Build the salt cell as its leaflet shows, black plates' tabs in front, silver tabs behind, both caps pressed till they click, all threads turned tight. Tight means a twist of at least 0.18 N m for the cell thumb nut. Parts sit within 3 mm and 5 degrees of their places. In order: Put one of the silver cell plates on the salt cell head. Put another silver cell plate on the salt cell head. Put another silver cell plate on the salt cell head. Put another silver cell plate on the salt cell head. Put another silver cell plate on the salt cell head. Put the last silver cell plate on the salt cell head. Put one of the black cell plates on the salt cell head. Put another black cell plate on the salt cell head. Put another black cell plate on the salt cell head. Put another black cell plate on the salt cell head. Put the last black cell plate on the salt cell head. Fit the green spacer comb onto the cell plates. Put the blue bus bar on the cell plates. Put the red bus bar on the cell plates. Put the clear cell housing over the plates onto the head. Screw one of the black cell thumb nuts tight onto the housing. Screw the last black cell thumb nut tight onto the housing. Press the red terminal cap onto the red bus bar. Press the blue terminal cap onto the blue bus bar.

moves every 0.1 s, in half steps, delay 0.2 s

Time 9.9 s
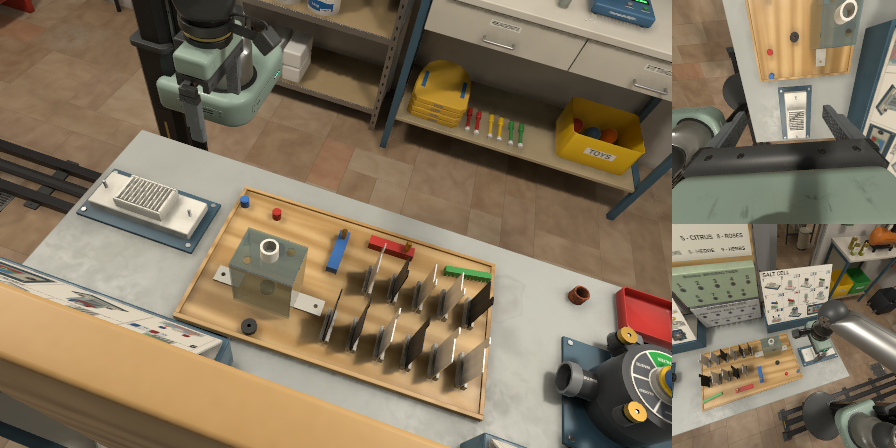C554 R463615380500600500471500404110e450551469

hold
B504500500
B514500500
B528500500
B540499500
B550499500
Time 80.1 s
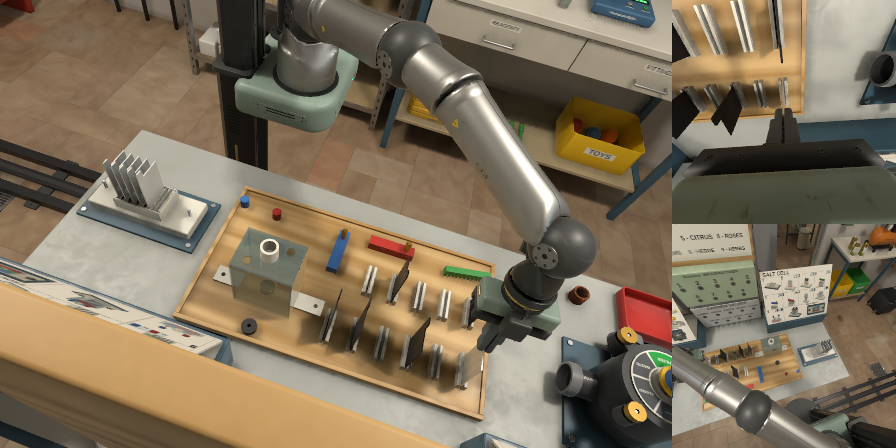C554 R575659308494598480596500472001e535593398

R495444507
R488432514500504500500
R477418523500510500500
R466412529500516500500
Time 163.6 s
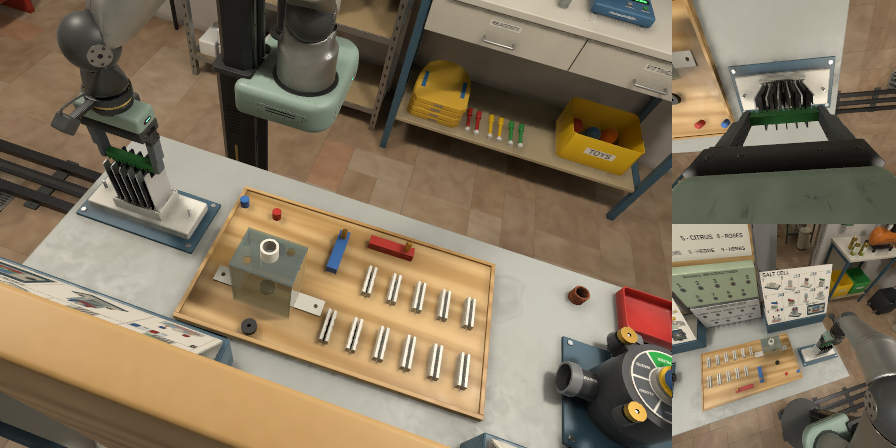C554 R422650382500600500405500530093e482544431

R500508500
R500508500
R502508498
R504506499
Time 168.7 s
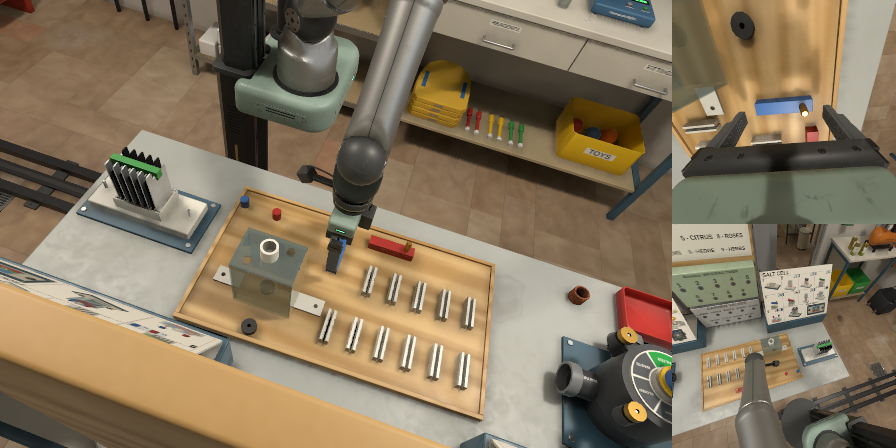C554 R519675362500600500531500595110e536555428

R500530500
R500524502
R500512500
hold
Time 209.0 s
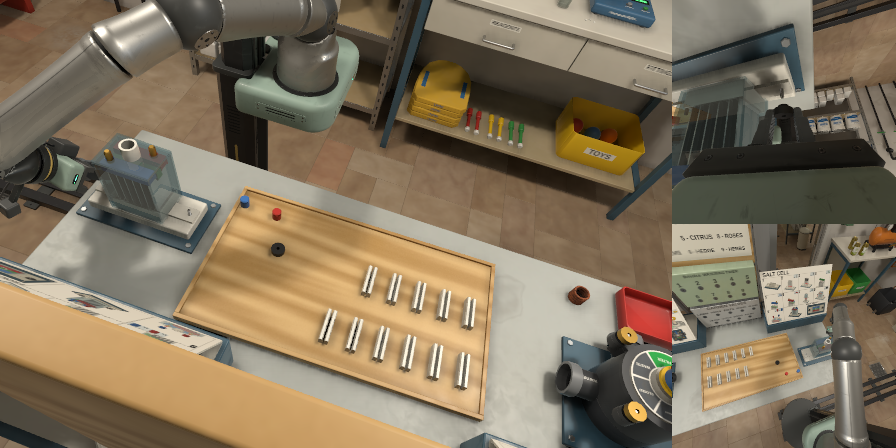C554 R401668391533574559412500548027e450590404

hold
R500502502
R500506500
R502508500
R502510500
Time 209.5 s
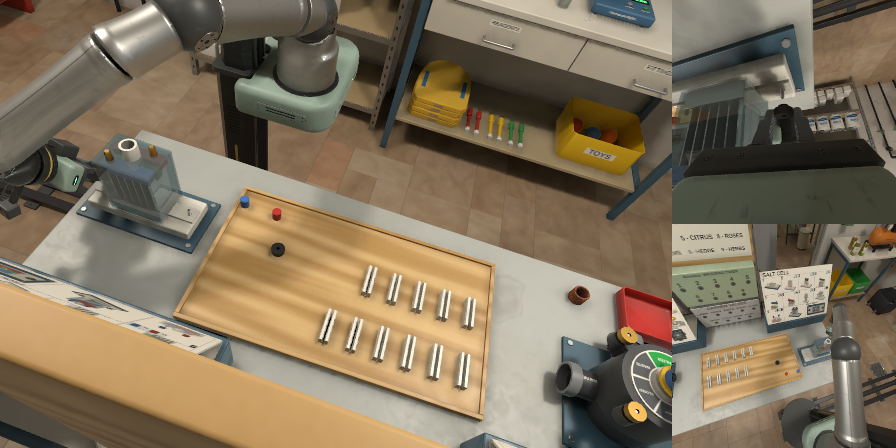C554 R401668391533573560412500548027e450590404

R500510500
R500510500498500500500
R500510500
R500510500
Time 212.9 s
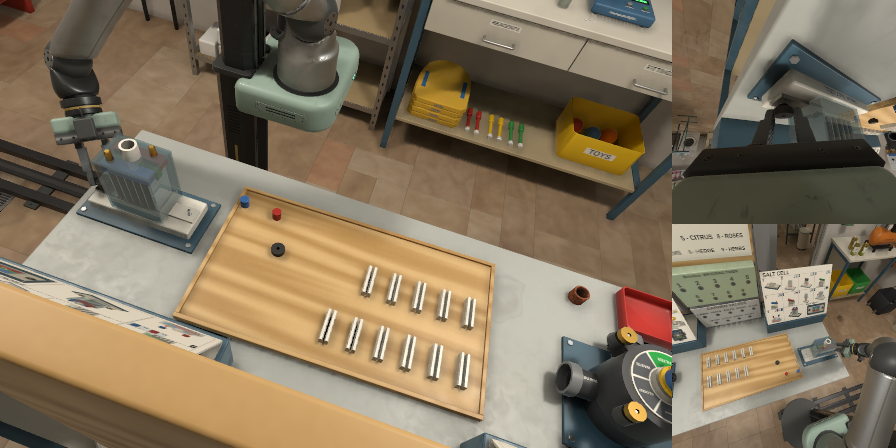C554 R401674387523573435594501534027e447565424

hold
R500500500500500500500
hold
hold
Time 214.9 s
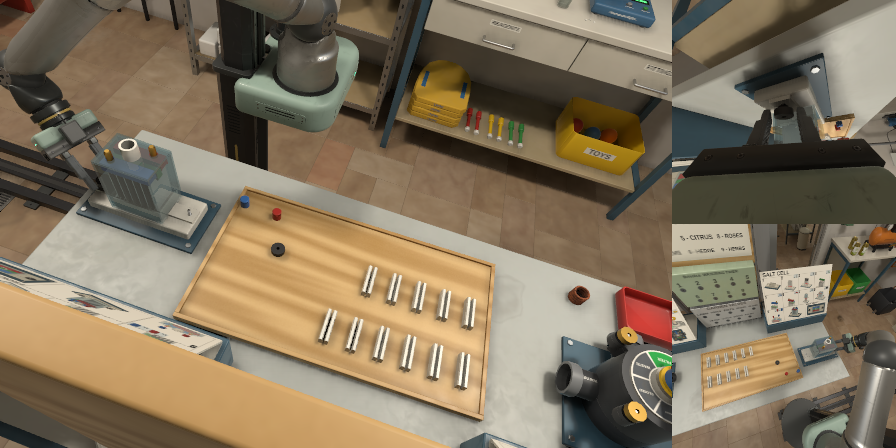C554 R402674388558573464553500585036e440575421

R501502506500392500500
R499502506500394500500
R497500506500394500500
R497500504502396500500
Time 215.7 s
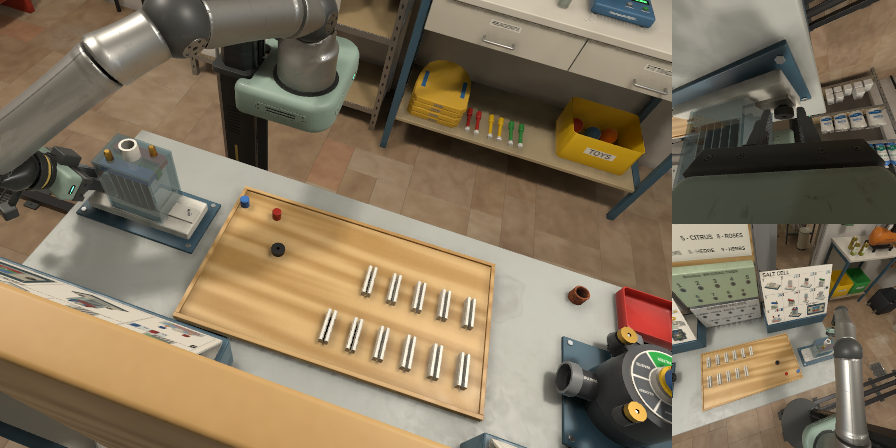C554 R401674391539572557417501556036e445595405

hold
hold
hold
hold
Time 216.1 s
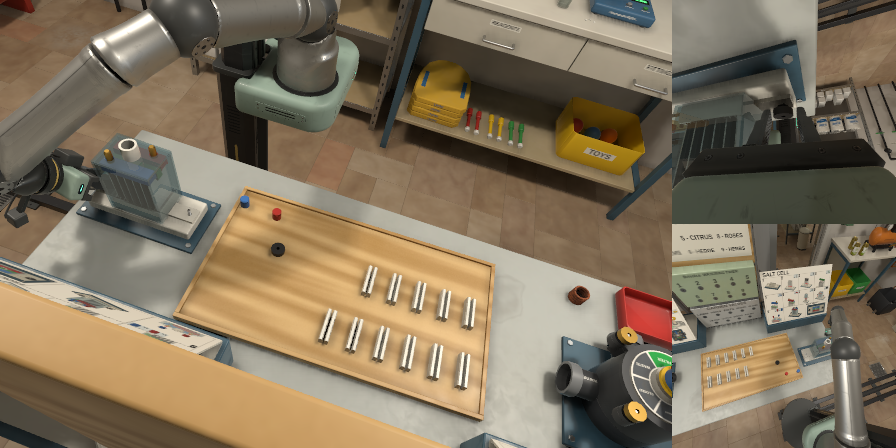C554 R401674391532573560412500547036e449593403

hold
hold
R502500500
hold
hold
R500500500500500500464
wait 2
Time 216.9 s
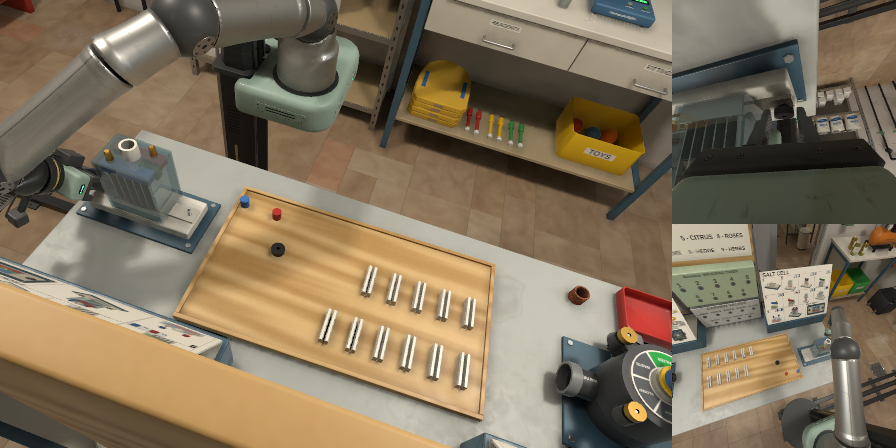C554 R401674391532573560412500547036e449593403

hold
hold
R500500498500510500500
R502500498500524500500
R504502499500546500500
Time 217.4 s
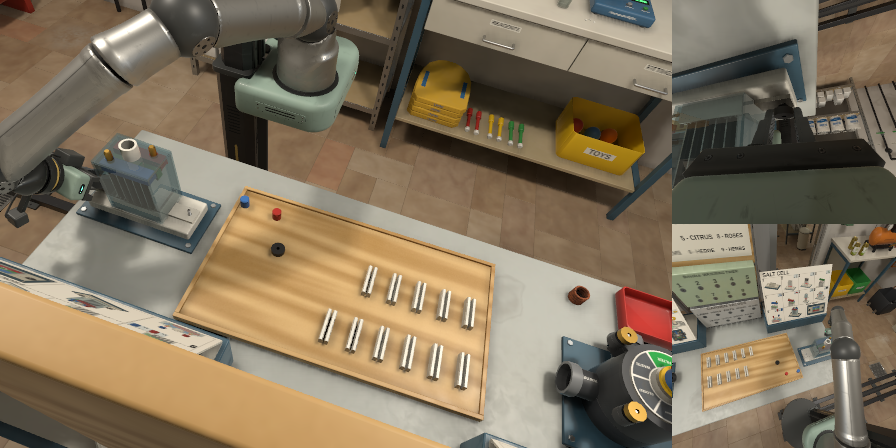C554 R401674391533573560412500548027e449593403

R505502497500570500500
R505502497500584500500e461498531
R505502495500590500500
R505502495500592500500
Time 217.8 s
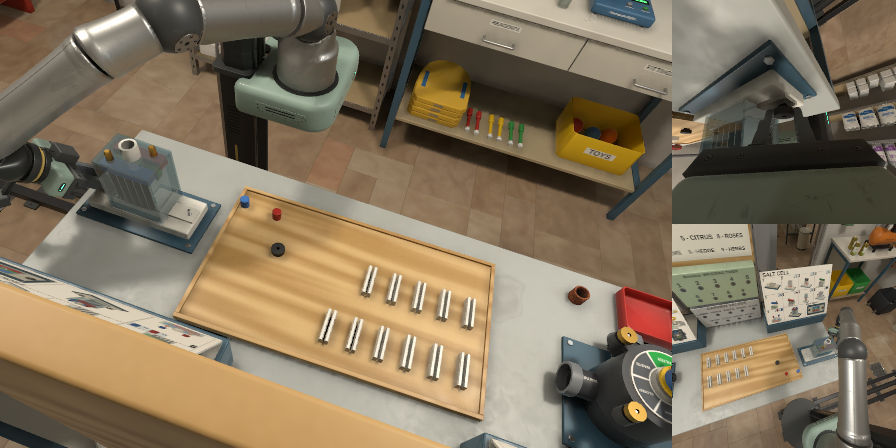C554 R402674390555573541440500580027e442594407

R503502494500592500500
R503502494500592500500
R501502494500592500500
R499502494500592500500
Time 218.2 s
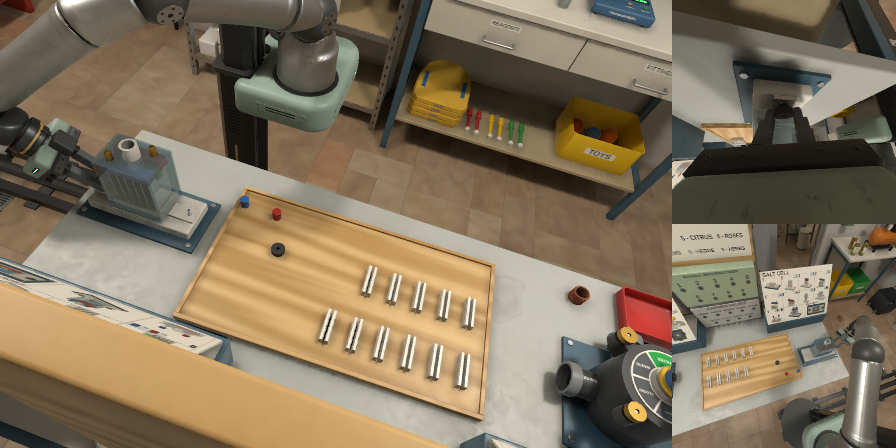C554 R402674389568573495506500600027e437588415

R499502494500592500500e529440520
R497502495500590500500
R497502495500588500500
R498502498500572498500
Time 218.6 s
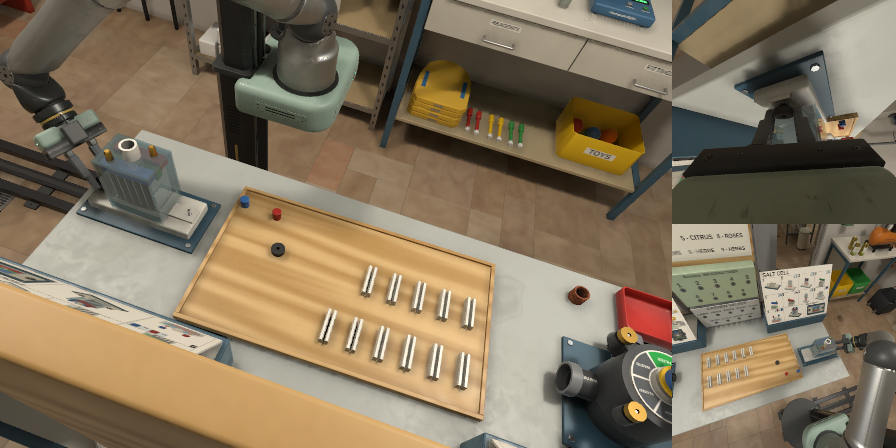C554 R402674388548573451571501571027e441574421

R498502500502548498500
R500502502502526498500
hold
hold
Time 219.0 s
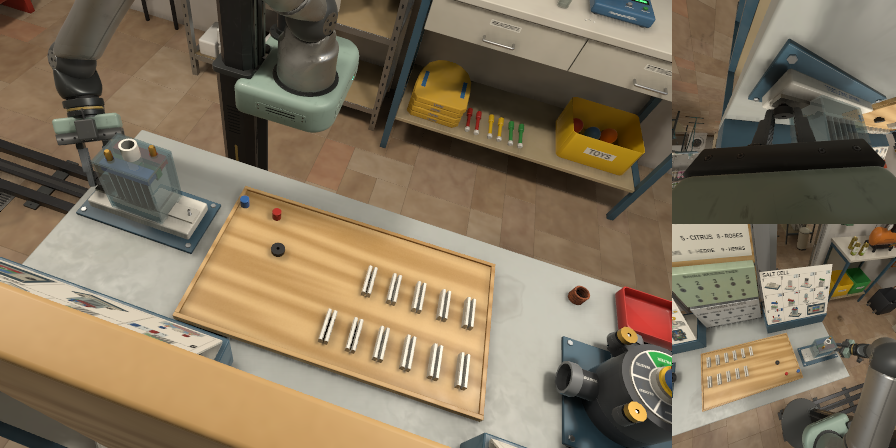C554 R401674387520573434595501530027e448564424

R502502502502498500510
R502502502502498500509
hold
hold
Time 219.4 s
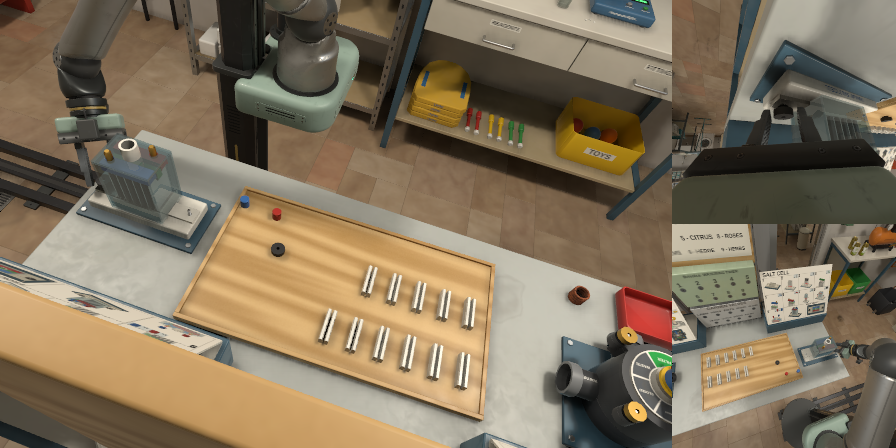C554 R401675387519573434596501528037e449563425

R500500500500496498500
R502500500500480500500
R502500500500460500500
R504500501500432500500
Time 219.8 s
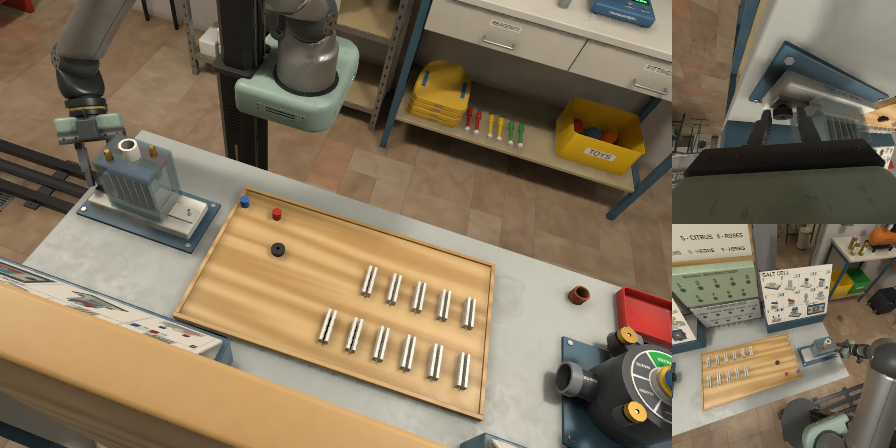C554 R401675387522573435595500532036e449564424

R504500503500406500500
R503500506500396500500
R503500508500394498500
R505502507500392498500
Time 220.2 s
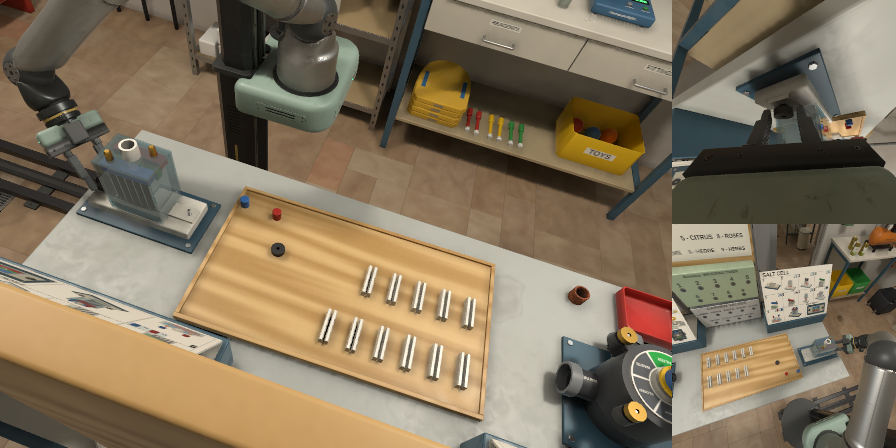C554 R402675388553573458562500579036e442573422

R501502506500392500500
R501500506500394500500
R499500506500394500500
R497502506500394500500
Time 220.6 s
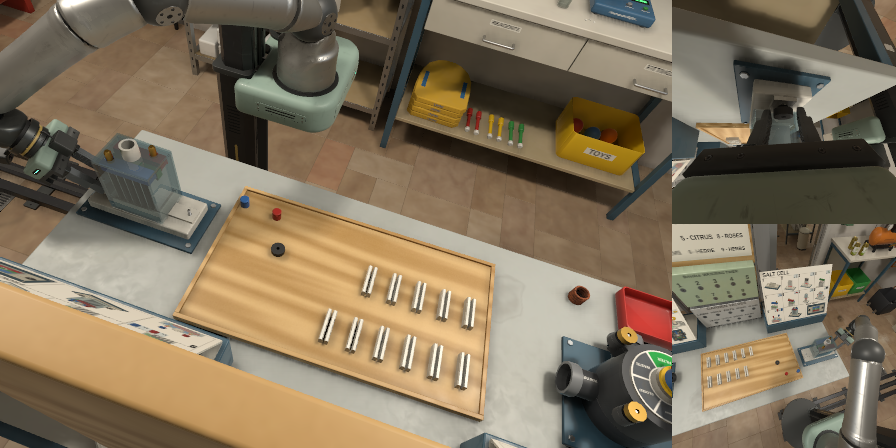C554 R402674390567573511483500599036e437588415

R497500504500404500500
R498500502502426500500
R498500502502452502500e542492476
R498500502500478502500
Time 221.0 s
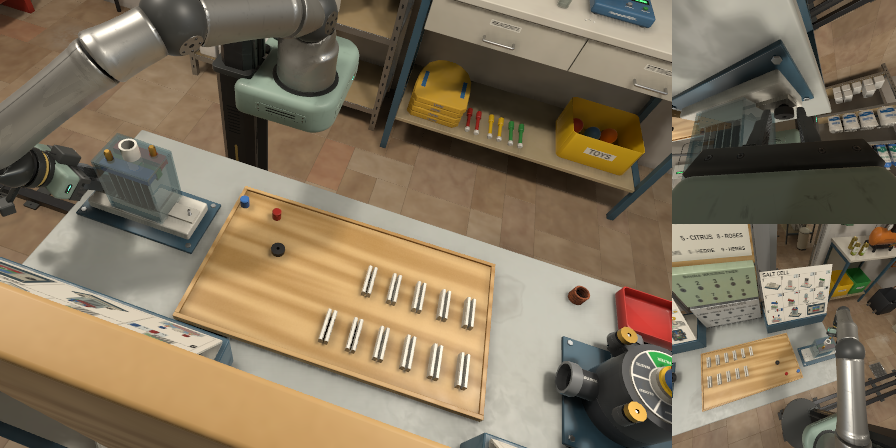C554 R402674391542573554420501561036e444595406

R500500500500494500500
hold
hold
R500500500500500500464
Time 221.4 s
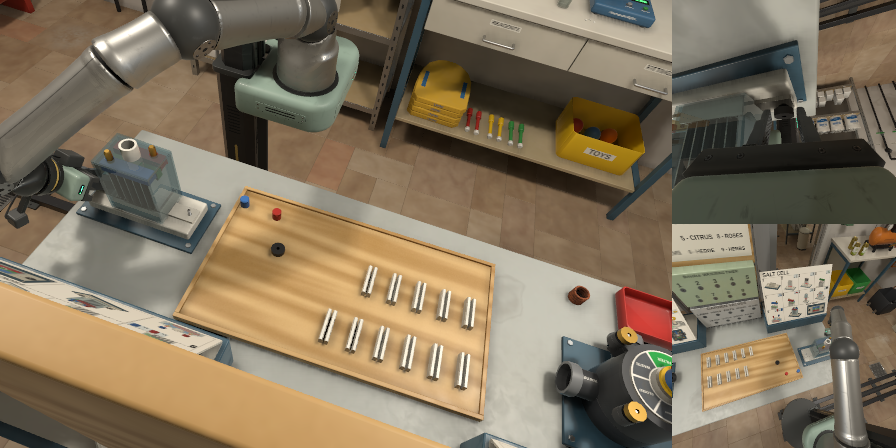C554 R401675391533573561412500547036e449594403

hold
hold
hold
R502500500500504500500
R502500498500516500500
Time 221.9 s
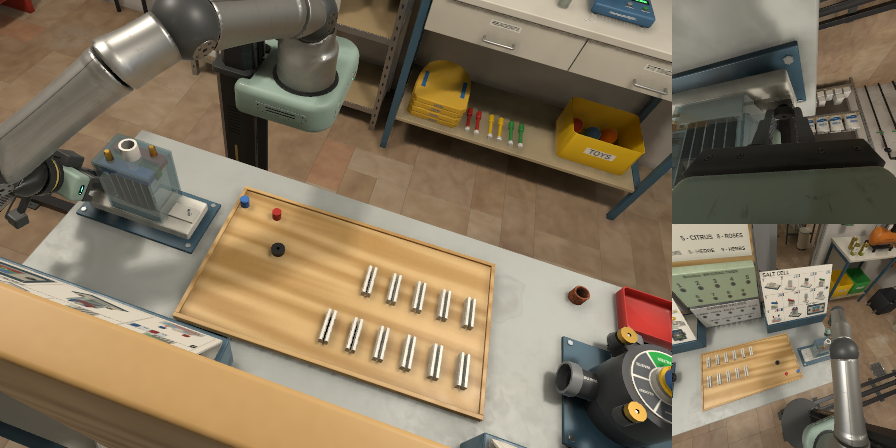C554 R401675391533573561412500547027e449594403

R502500498500534500500
R504500499500558500500
R505500497500578500500
R505500497500588500500
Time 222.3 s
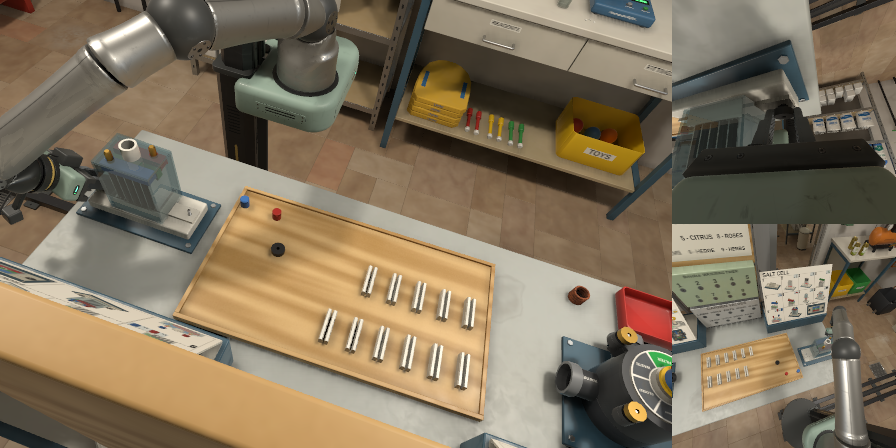C554 R401675391540573556419500559027e446595404

R505500495500592500500
R503502494500594500500
R503502494500592500500
R501502494500592500500
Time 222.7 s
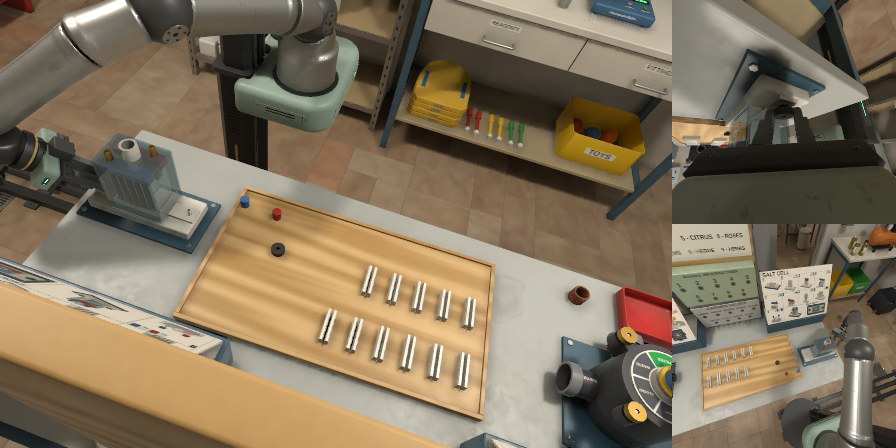C554 R402675390566573520471500596027e438592412

R501502494500592500500
R499502494500592500500e527436522
R499500496502592500500
R497500495502590500500
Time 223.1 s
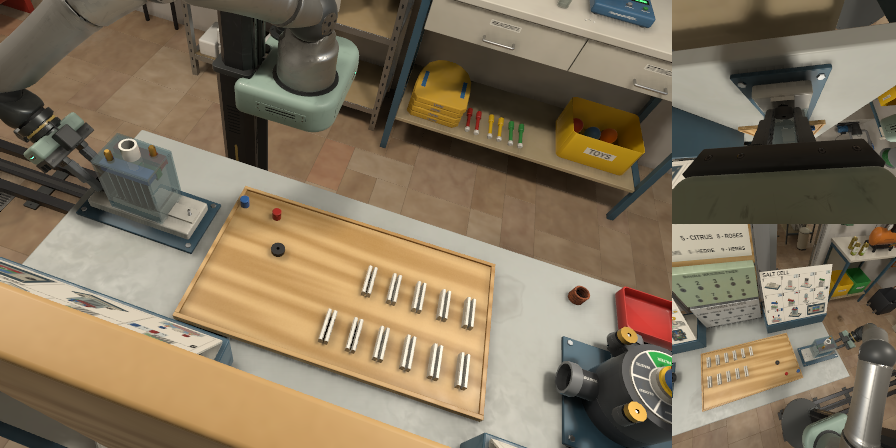C554 R402675388563573471541501591027e438580420

R496500497500580500500
R498500500502560500500
R500500502502538500500
R502500502500518498500
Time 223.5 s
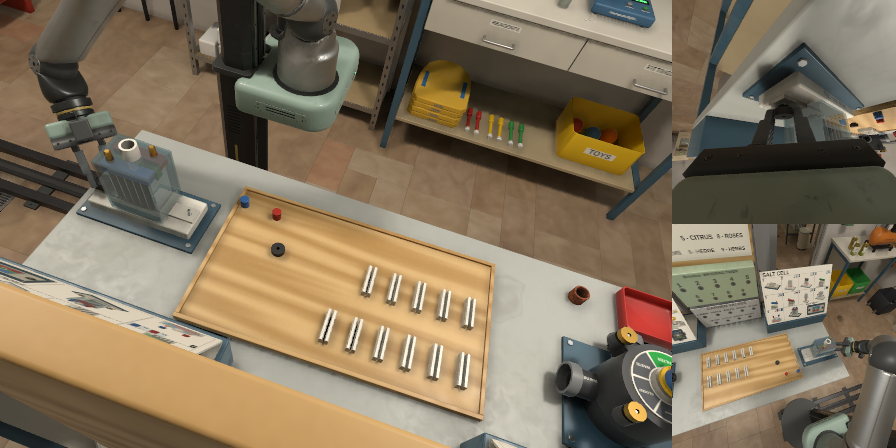C554 R401675387531572438589501545027e445566424

R502500502
hold
hold
R502500502502498500510
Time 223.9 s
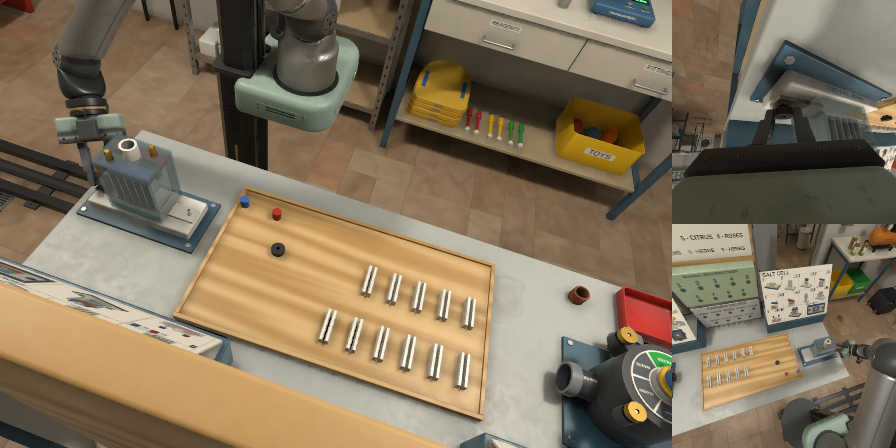C554 R401675387519573434596500528027e448563425

R502500502502498500509
hold
hold
R500502500500496500500
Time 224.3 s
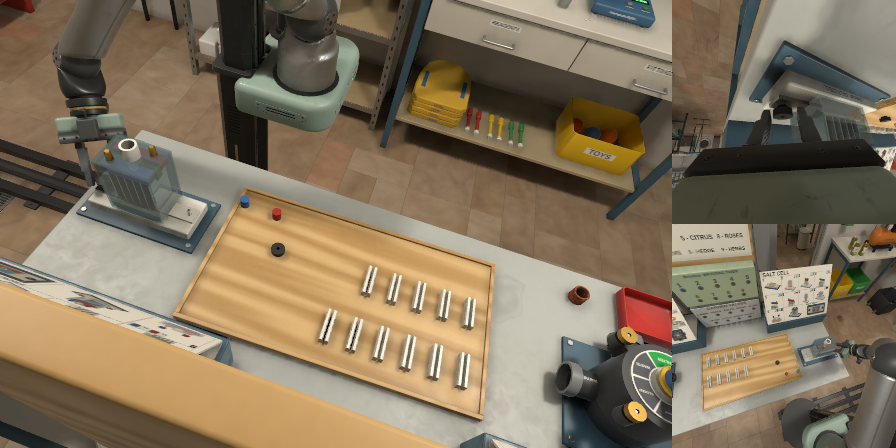C554 R401675387519573435596500529036e449563425

R502500500500482500500
R502500500498460500500
R502500500500430500500
R504500503500406500500
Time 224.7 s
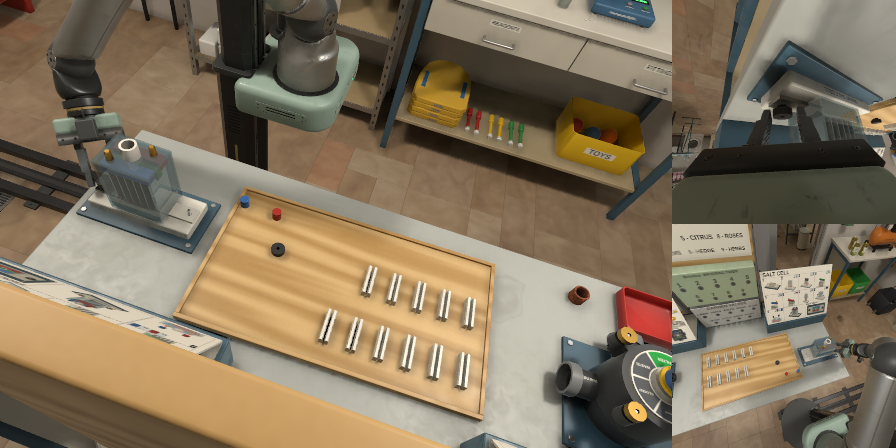C554 R401675387526573437592501538036e448564424

R505500505500396498500
R505502507500394498500
R503502506500394500500
R501500508500392500500
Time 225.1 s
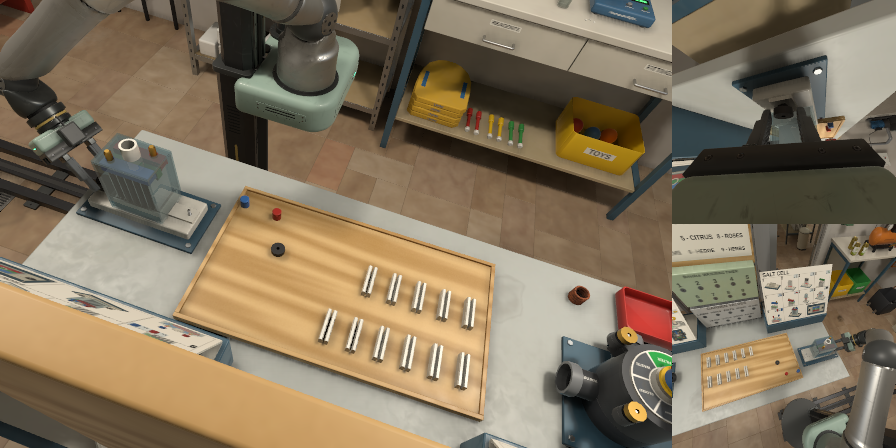C554 R402674388561573469544500590036e439576421

R501500508500392500500
R499502506500394500500
R497500504500396500500
R497500504502402500500
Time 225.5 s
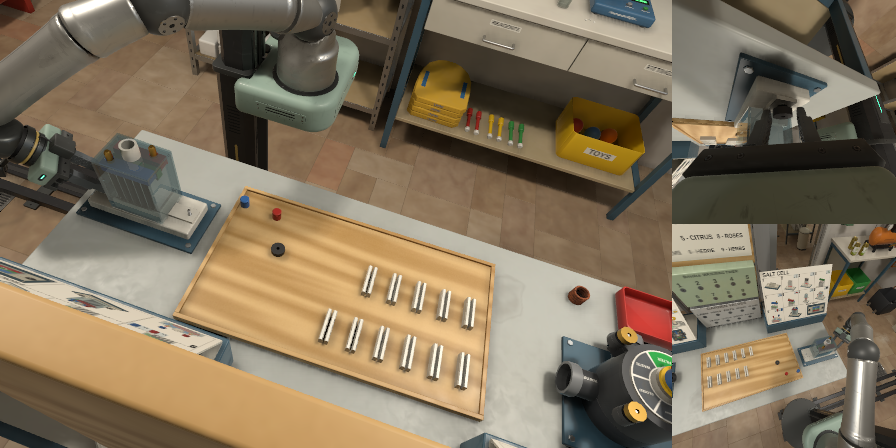C554 R402675390564573524464501593036e437591413

R498500502502426502500e554498463
R498500500500452502500
R498500502500476500500
R500500500500494500500
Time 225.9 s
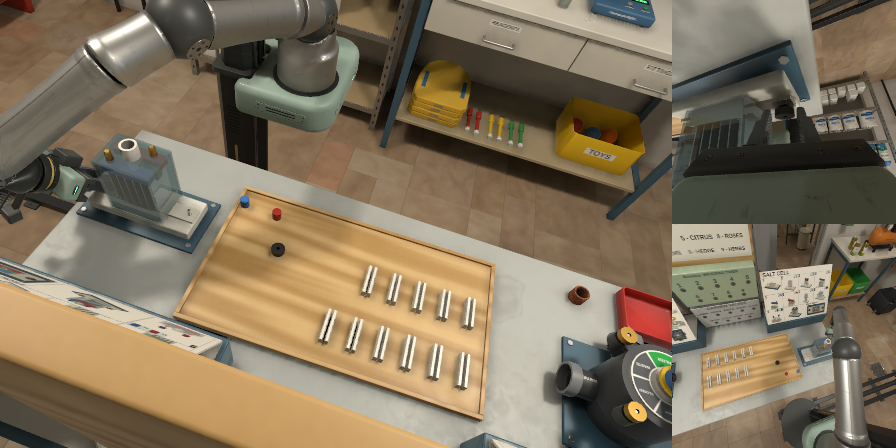C554 R402675391536573558415500553036e447594404

hold
hold
R500500500500500500464
hold
hold
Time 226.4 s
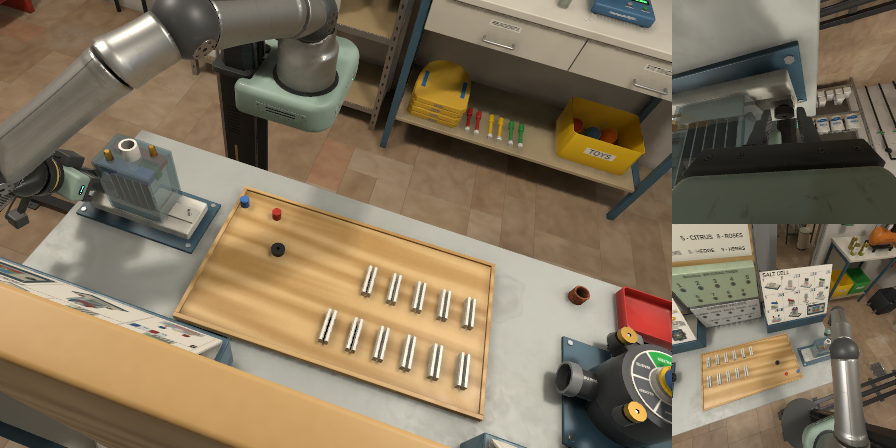C554 R401675391533573560412500547036e449594403

hold
R502500500500504500500
R502500500500516500500
R504500499500534500500
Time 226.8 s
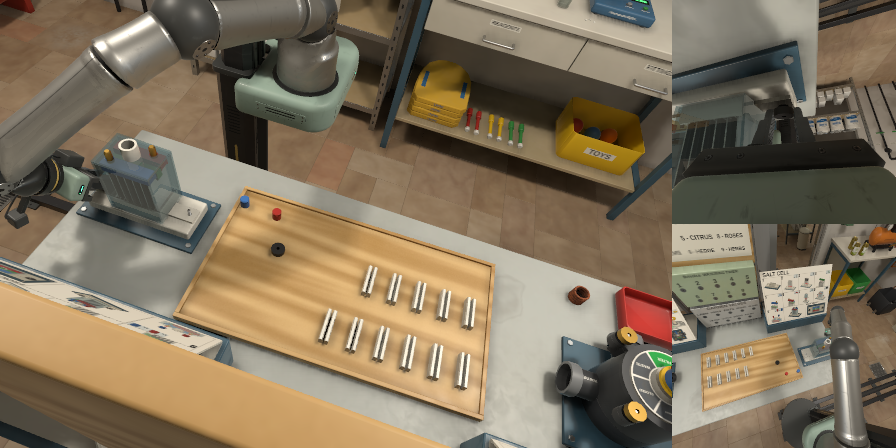C554 R401675391533573560412500548027e449594403

R504502499500558500500
R506502497500578500500
R505502497500590500500
R505502495500592500500
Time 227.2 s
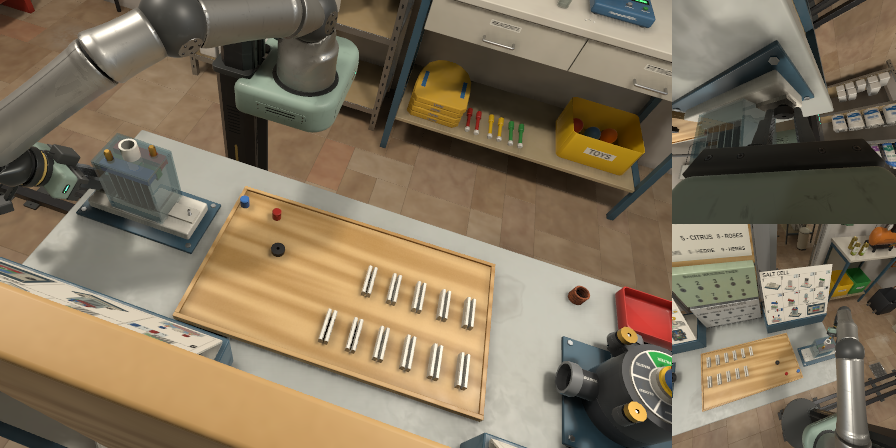C554 R402675390551573546433500574027e444595406

R505502495500592500500
R503502494500594500500
R501502494500594500500
R501502494500592500500
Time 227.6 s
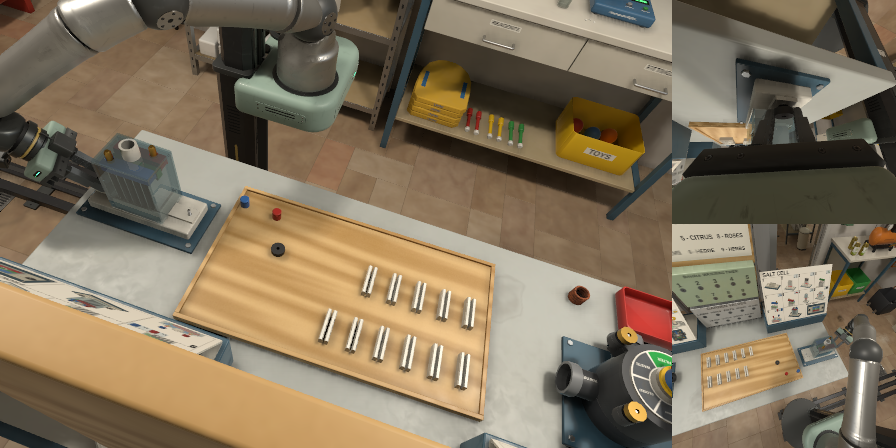C554 R402675389568573502497500600027e437589414

R499502494500592500500
R499502496500592500500e533438521
R499502496500590500500
R498502498500582498500
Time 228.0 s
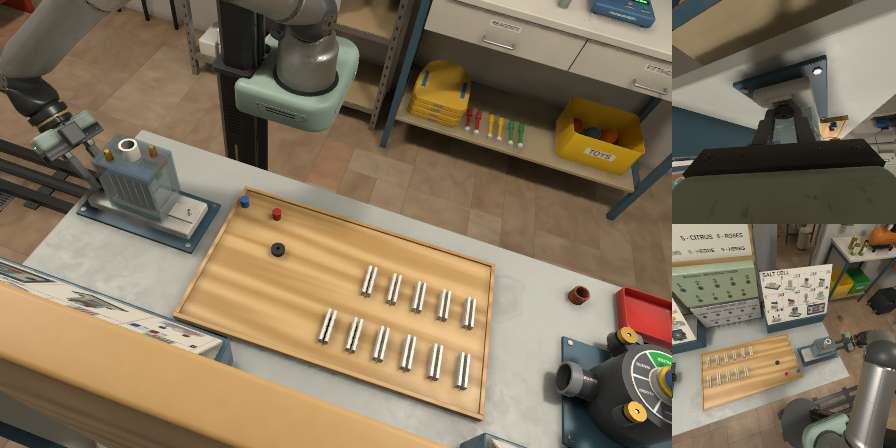C554 R402675388553573456563501577027e439576421

R498502500502562498500
R500502500502540498500
R502502502502518498500
R502502502
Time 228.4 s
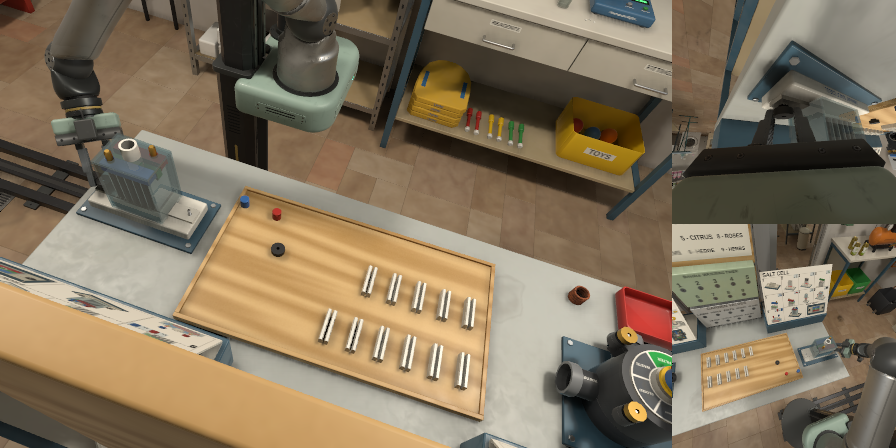C554 R401675387522573435594501533027e447565425

hold
hold
R502502502500500498510
R502502502500500498509
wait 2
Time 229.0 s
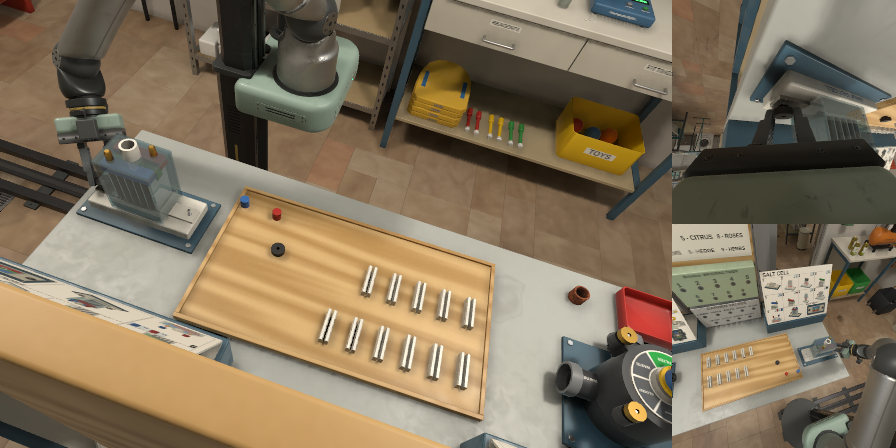C554 R401675387519573434596501529032e448563425

R500500500500496500500
R500500500500482500500
R502500500500460500500
R504500501500430500500
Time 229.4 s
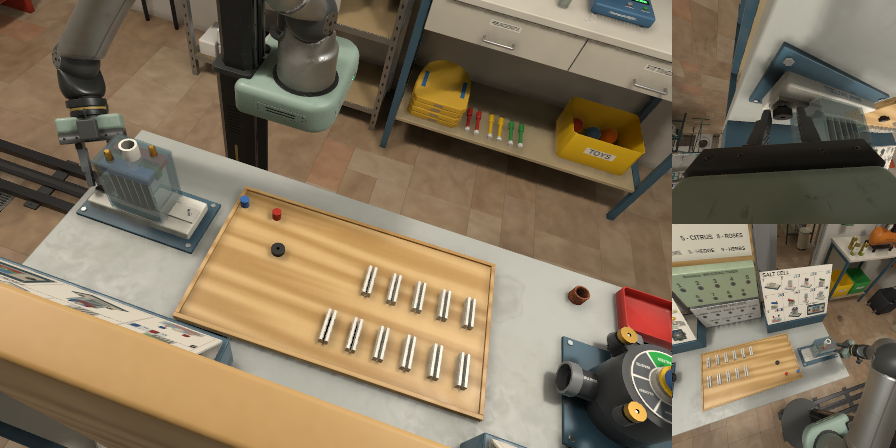C554 R401675388520573434595500530036e448563425

R506500503500406500500
R505500505500396500500
R503500506500394500500
R501502508500394500500
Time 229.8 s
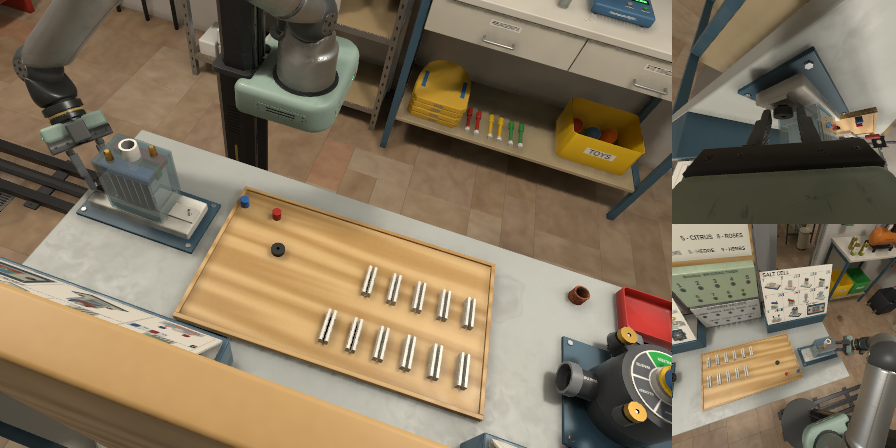C554 R402675388549573452569500572036e441573422

R501502506500394500500
R501500506500392500500
R499500506502392500500
R497500506502396500500
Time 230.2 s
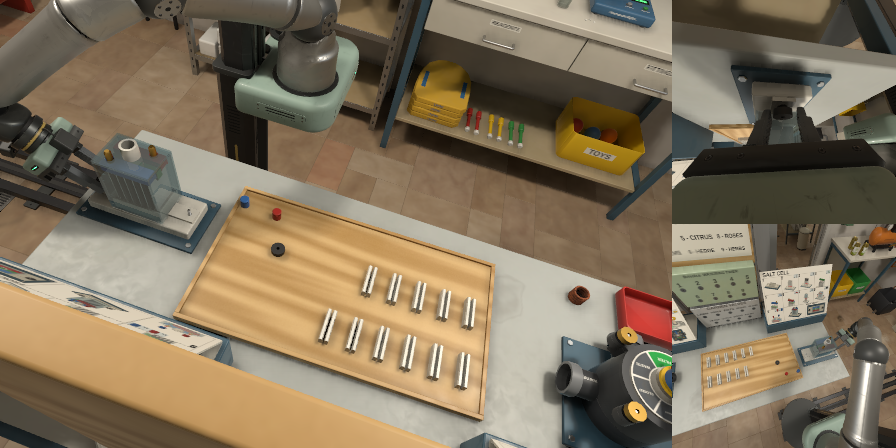C554 R402675390568573503494501600036e436588415

R497500504500402500500
R498500502500426500500
R498500500500452500500e542492478
R498502502500478502500
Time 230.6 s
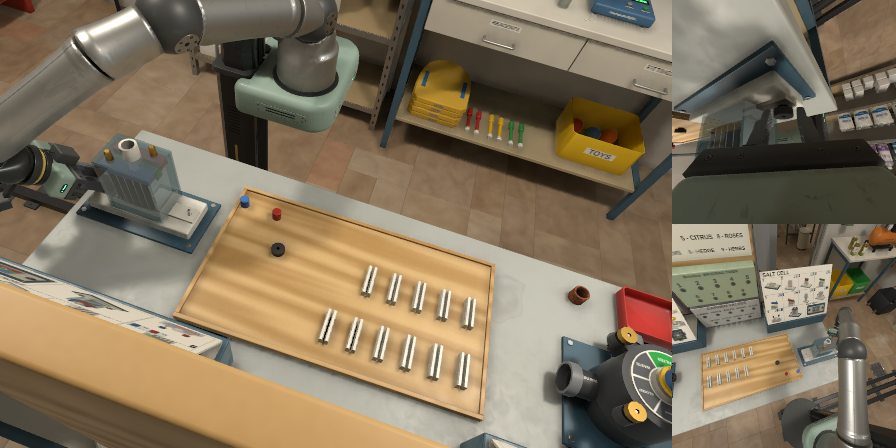C554 R402675391545573552425501566036e444595406

R500500500500494502500
hold
hold
R502502500500500500464
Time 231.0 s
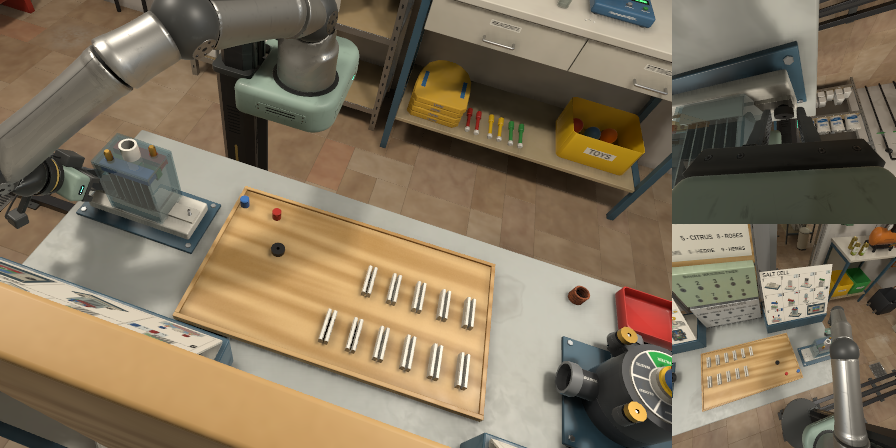C554 R401675391533573560412500547036e449593403

hold
hold
hold
R502500500500504500500
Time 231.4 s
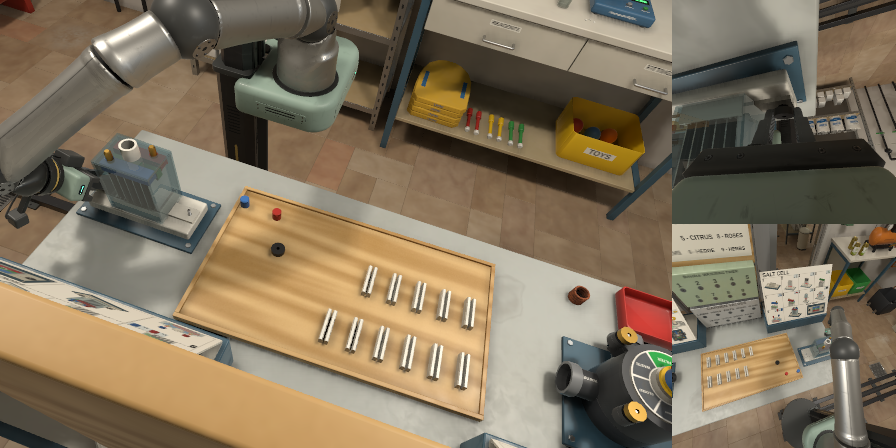C554 R401675391532573560412500547027e449593403

R502500498500516500500
R504500499500534500500
R504502499500558500500
R505502497500578500500
R505502497500588500500
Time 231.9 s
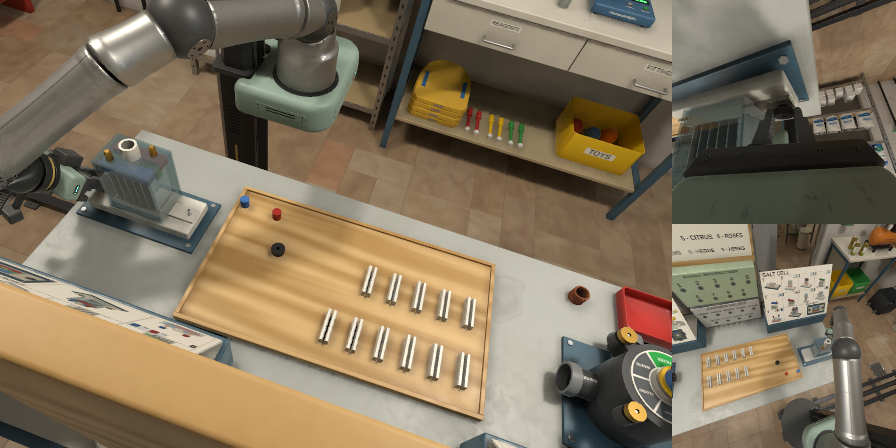C554 R401675391540573556419500558027e446594404

R505502495500592500500
R505502495500594500500
R503502494500594500500
R501502494500592500500
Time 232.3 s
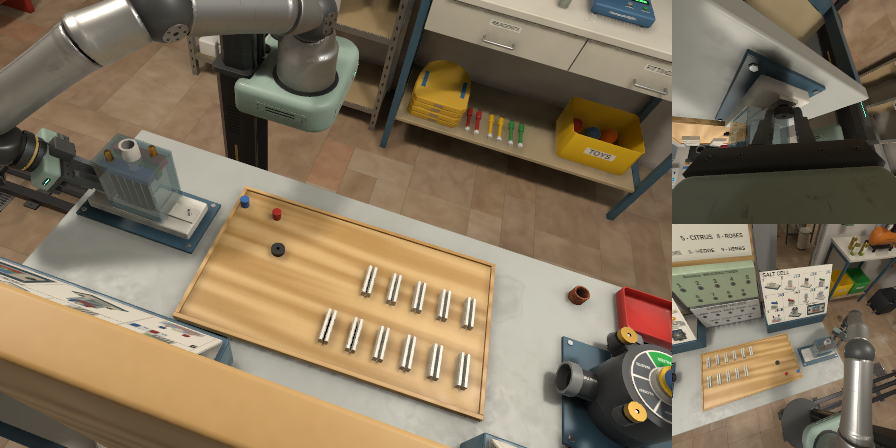C554 R402675390565573520470500596027e438592412

R501502494500592500500
R499502494500592500500
R499502496500592500500
R497502495500590500500e538442517
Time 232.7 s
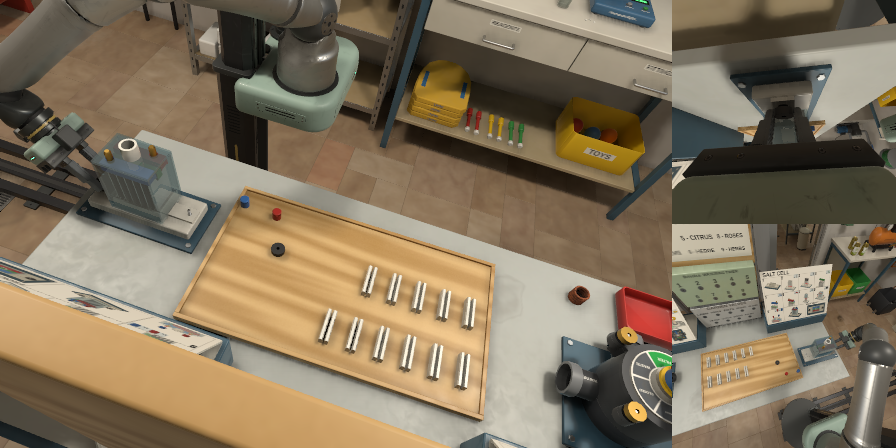C554 R402675388562573472541501591027e438579420

R496502497500582498500
R498502500502562498500
R500502500502538498500
R502502502502518498500
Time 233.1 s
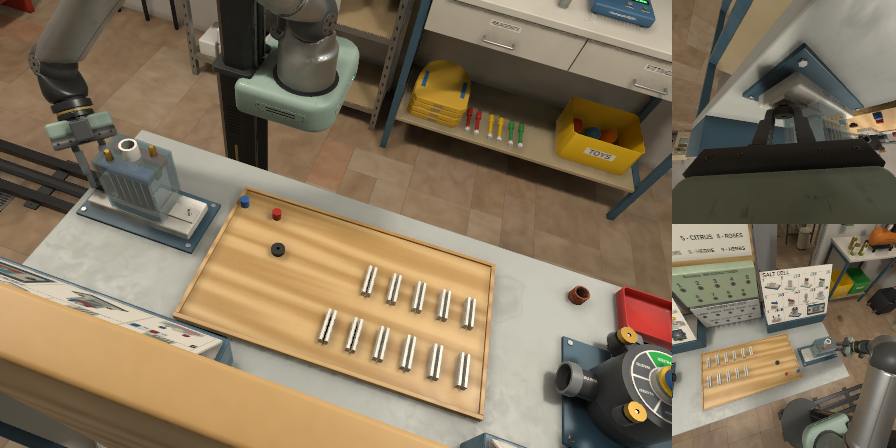C554 R401675387531572438589501545027e445566424

R502502502
hold
hold
R502502502502500498510
